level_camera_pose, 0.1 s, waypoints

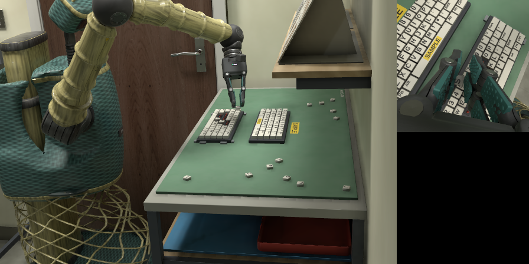R 96 504 1747, 2 84 -55, -100 1 -3, 15. Base. Camera 600, -2 33 94, 100 7 0
R524626687502584445400501497015 B500500500

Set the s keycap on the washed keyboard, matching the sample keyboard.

R520628692496584446400500508010
